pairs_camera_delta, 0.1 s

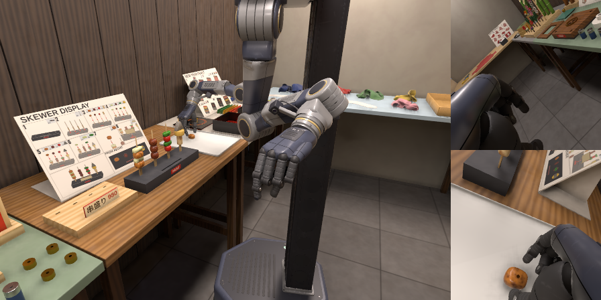R -176 -92 1396, 15 95 29, -62 31 -72, 25, tips 15 19 124, 15 74 125, 6 44 74, -10 40 66, -21 39 59. L 81 81 535, -23 96 14, 66 5 75, 25, tips 15 -19 124, 15 -75 126, 6 -44 74, -10 -41 66, -21 -39 59. Base. Camera 497, -1 -92 -39

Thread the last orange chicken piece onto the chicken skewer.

R: position x=+1 y=+12 z=+3 grip=-9 thumb thumb_x=+0 thumb_y=+9 thumb_z=+0 index index_x=+0 index_y=-8 index_z=+0 middle middle_x=+0 middle_y=+0 middle_z=+0 ring ring_x=+0 ring_y=+1 ring_z=-1 little little_x=+0 little_y=+0 little_z=+0 | L: position x=+0 y=+0 z=+0 grip=+1 thumb thumb_x=+0 thumb_y=+0 thumb_z=+0 index index_x=+0 index_y=+0 index_z=+0 middle middle_x=+0 middle_y=+0 middle_z=+0 ring ring_x=+0 ring_y=+0 ring_z=+0 little little_x=+0 little_y=+0 little_z=+0 | base forward=+0 left=+0 turn_left=+0.0
